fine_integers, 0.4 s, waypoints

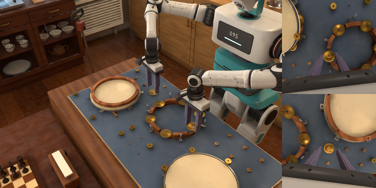R 445 -226 50, 0 0 -100, -5 -100 0, 64. L 473 123 65, -1 0 -100, 4 -100 0, 49. Base. Camera 1104 763 953, -40 -67 -62, -84 54 -5
44530,-22602,4983,-31402,788,58,6391,47343,12256,6479,-31396,-562,80,4890,0,0,0

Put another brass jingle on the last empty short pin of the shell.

44544,-22725,2942,-31405,791,67,6391,47265,12389,4267,-31394,-672,70,4330,-1,-3,-3
